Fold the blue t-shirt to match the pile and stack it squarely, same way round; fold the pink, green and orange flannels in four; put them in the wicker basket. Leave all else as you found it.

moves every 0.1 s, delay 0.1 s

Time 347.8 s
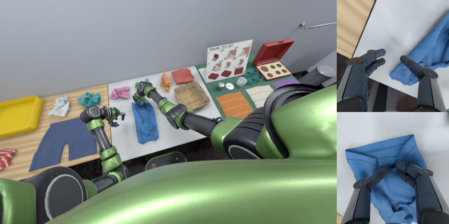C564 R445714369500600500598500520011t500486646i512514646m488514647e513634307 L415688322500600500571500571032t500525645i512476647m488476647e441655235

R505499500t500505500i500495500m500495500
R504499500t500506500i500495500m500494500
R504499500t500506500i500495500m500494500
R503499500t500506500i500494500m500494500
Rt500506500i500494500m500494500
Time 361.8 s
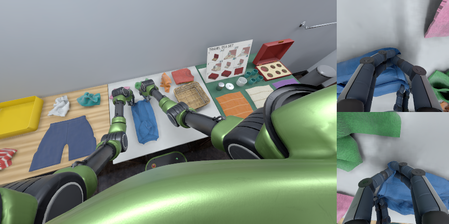C564 R454715383502600491574493434000t500494645i512503646m488506647e514633309 L425715373505600493514506599000t500503644i512497645m488496647e436643275

R501486499 L501487498
R501484498 L501485498
R501484497 L501484498
R501485497 L501485498
R501487497 L501486498
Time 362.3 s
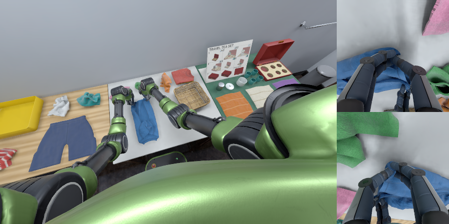C564 R454709383502600492574493434000t500494645i512503646m488506647e516635307 L426709372505600493514506599000t500503644i512497645m488497647e436644274

R501489497 L501489497
R501492497 L501492497
R501495498 L501495498
hold
hold
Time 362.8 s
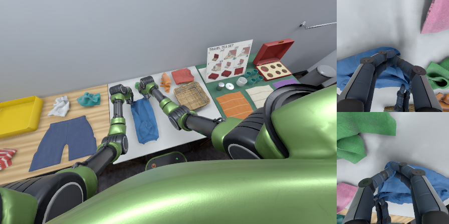C564 R454706382502600491575493434000t500494645i512503646m488506647e516636305 L426706372505600493514506599000t500503644i512497645m488497647e436644273

hold
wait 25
R502495496 L501495496
R503490493501500501500 L502491493
R504485488 L504485488501500501500
R506481484502500501500 L505481485502500501500
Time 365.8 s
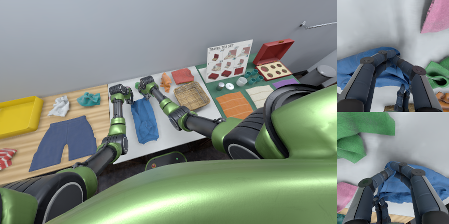C564 R455704381501600492575494434000t500494645i512503646m488506647e518638303 L426704371505600493514507599000t500503644i512497645m488497647e437645271

R507480480502500501500 L507479481502500501500
R508480478502500501500 L507480478502500501500
R508481476502499501500 L507481476
R509483474 L508483475
R509485472500498500500 L509485473500501500500
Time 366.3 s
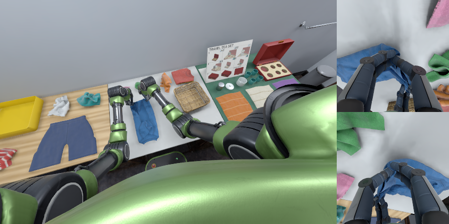C564 R457696373500600495575497434000t500494645i512503646m488506647e523644294 L428696363503600496514504599000t500503644i512497645m488497647e438649262

R510487471499498500500 L509487472
R510489470499498500500 L509489471500502500500
R510492469500498500500 L510492471
R510494469500497500500 L510494470
R510496469500497500500 L510496470
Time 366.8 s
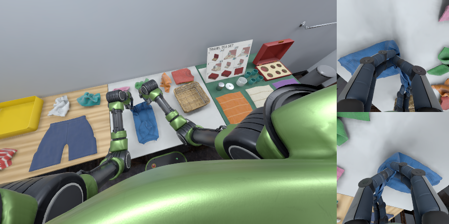C564 R461692361500600495577497436000t500494645i512503646m488506647e529649285 L432692351503600496516503599000t500503644i512497645m488497647e440653251

R510496469500497500500 L510496470500501500500
R510497469 L510497470
R510498468499497500500 L510498469
R510499468499497500500 L509499469499501500500
R510499469500497500500 L509500469
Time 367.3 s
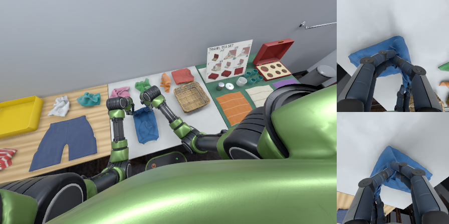C564 R465691348500600495579497439000t500494645i512503646m488506647e535653276 L436691339503600496517503599000t500503644i512497645m488497647e442655239

R510500469500497500500 L509500470500502500500
R510502469500497500500 L510502470500502500500
R510504469499496500500 L510503470500502500500
R509505471 L510504471
R508505473500497501500 L508505473500502500500
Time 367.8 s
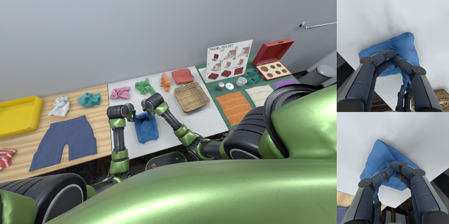C564 R469691336500600495582497443000t500494645i512503646m488506647e542655267 L439691327503600496519503598000t500503644i512497645m488497647e444655227

R507504477500497501500 L507505478
R506504482 L505504483
R504502489 L504502489
hold
R501500498
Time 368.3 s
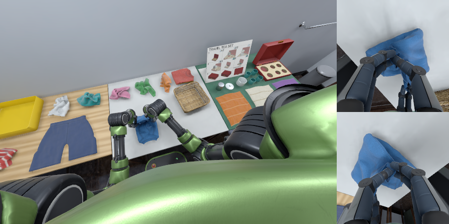C564 R471693328499600495584498446000t500494645i512503646m488506647e547655263 L442693319503600496520503598000t500503644i512497645m488497647e444655220

hold
hold
hold
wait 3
R501500496500499500500 L501500496
R502501492 L503501492
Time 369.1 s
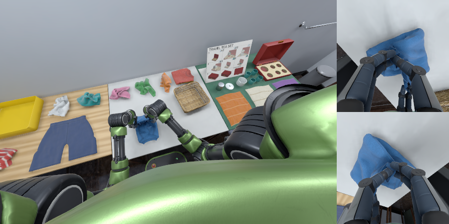C564 R471693327499600495584498446000t500494645i512503646m488506647e547655262 L442693319503600496520504598000t500503644i512497645m488497647e444655220

R504503486500498500500 L504503487500501500500
R506505482500497500500 L506505483
R507507479500496500500 L506506480
R507508478500496500500i500481489 L507508478500501500500
R507509477500496500500 L506509479
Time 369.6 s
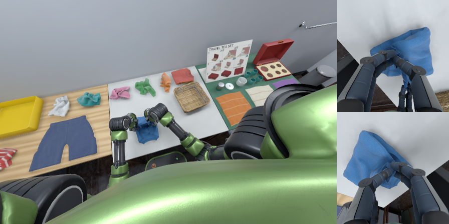C564 R473696321500600495586497450000t500494645i512503646m488506647e552655258 L444696312503600496521504598000t500503644i512497645m488497647e445653212

R507509478500496500500 L506510479500502500500
R507511478500495500500 L506511479
R507512478500495501500 L507511479500502499500
R507513479500496501500 L507513480500502499500
R506514480500496501500 L506514481500502500500
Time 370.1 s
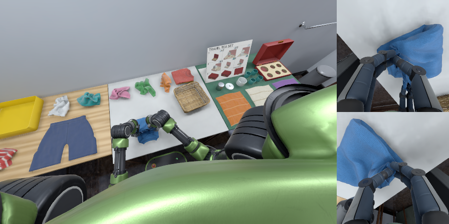C564 R476700312500600495589498455000t500494645i512503646m488506647e558655253 L446700304503600496524503597000t500503644i512497645m488497647e445651203

R505515482500496500500 L505515483500502500500
R504515484500496500500 L504515484
R504513488 L503514488
R503511491 L503511491
R502507494 L502507495
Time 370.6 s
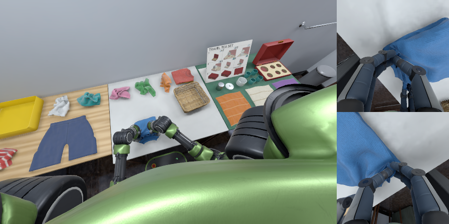C564 R477706306500600495591498459000t500494645i512503646m488506647e563654250 L448706298503600496525503597000t500503644i512497645m488497647e444649197

hold
R500501499
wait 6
R500500500
hold
hold
R500502499 L500502500
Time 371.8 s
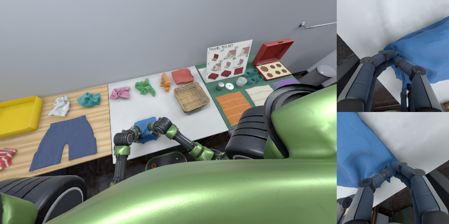C564 R477707305500600495591498459000t500494645i512503646m488506647e563654250 L448707297503600496525503597000t500503644i512497645m488497647e444649197

R500504499 L500504500
R500506499 L500506500
R500506500 L500506499
hold
hold
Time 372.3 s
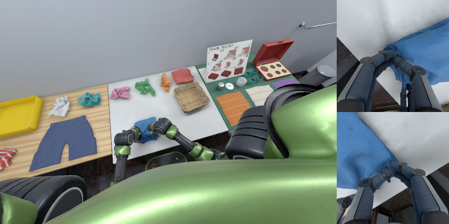C564 R477709305500600495591498459000t500494645i512503646m488506647e563654250 L448709298503600496525504597000t500503644i512497645m488497647e444649197

hold
hold
hold
hold
R501500499
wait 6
R501500499500499500500t500524485i500483490m500479488 L500500499t500478486i500516491m500520488
R502500499t500510493i500496496m500491494 L500500497t500492494i500504497m500507495
R504500499500498500500t500492499i500511500m500508498 L500500496t500511500i500488501m500490499
R504499499t500484501i500517501m500514500 L500500496t500519502i500483502m500485500
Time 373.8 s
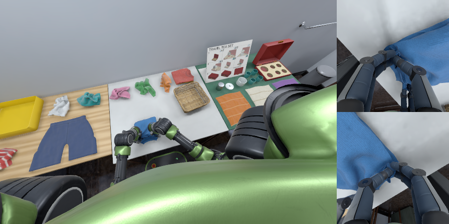C564 R478710305500600495592498460000t500493643i512505645m488507646e563654250 L448710297503600496525504597000t500504643i512496644m488495646e444649196

R504499498500498500500t500482502i500518502m500516501 L500499496t500521502i500481502m500482500
R503499497t500489501i500511501m500510501 L500499496t500512502i500488501m500488501
R503500497i500504500m500504500 L500499496t500504500i500496500m500495500
R503500497500499500500t500500501 L499500496
R503500497500498500500 L499500496t500499500
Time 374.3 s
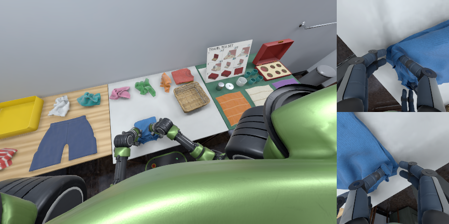C564 R479710304500600495593498462027t500477645i512521646m488522646e564653249 L448710295503600496525503597027t500523645i512478647m488479646e445648195

R502500497t500501500m500499500 L499500496
R502500496500498501500 L500500496
R502499496 L500500495
R503499495500498500500 L501500494
R503499494 L501499493
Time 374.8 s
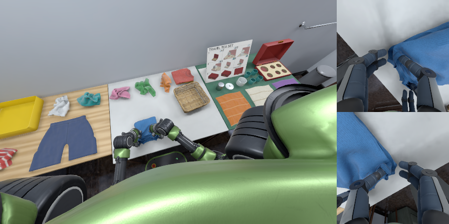C564 R480710303499600495593499464026t500478645i512521646m488521646e566653248 L447710294503600496525503597026t500522646i512479647m488479646e445647193

R503500491500498500500 L502499491
R504500489500498500500 L502499489
R505500486500497500500 L504500486
R505499485500496500500 L504499484
R504498486500495501500 L504498486
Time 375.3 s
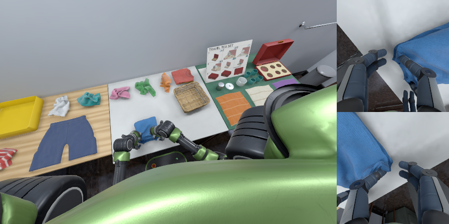C564 R482710298500600495595498468026t500478645i512521646m488521646e569652247 L448709289503600496525503597026t500522646i512479647m488479646e444645189

R503496489500496501500 L503496489
R502493493500497500500 L502493493
R501490496500497500500 L501490496
R501486498 L501487498
R500485499500498500500 L500485499
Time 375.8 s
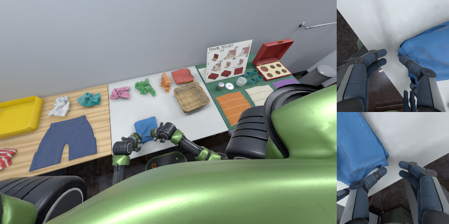C564 R482706295500600495596499473026t500478645i512521646m488521646e571652246 L449707286503600496525503597026t500522646i512479647m488479646e444644185

R501485499 L500485500
R500488500500499500500 L500487500
R500492500
R500496500
hold
